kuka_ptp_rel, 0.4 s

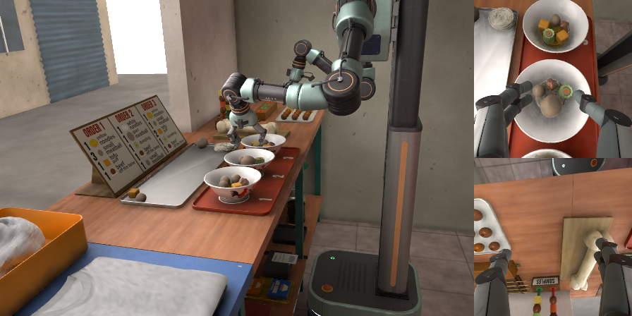R joints -11 -4 139 -4 -115 -91, 363 -231 997, 24 0 -97, 3 100 0, 126, tips 0 -75 146, 12 74 147, -12 74 147. L joints -5 51 105 80 -88 12, 400 331 968, 0 -50 -87, -100 -1 0, 64, tips 0 41 146, 12 -40 147, -12 -40 147. Torso joints 821. Base. Camera 7 1610 1380, 31 -89 -33, -95 -31 -5

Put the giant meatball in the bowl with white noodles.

R: PTP_REL {A1 -0.01, A2 -0.14, A3 0.01, A4 -0.15, A5 0.00, A6 -0.12}
L: PTP_REL {A1 4.55, A2 1.11, A3 10.34, A4 2.26, A5 -4.85, A6 12.60}
L: GRIP(89.8)
L: SET_thumb({thumb_x 0.0, thumb_y 5.9, thumb_z 0.0})
L: SET_index({index_x 0.0, index_y -5.1, index_z -0.7})
L: SET_middle({middle_x 0.0, middle_y -5.0, middle_z 0.0})
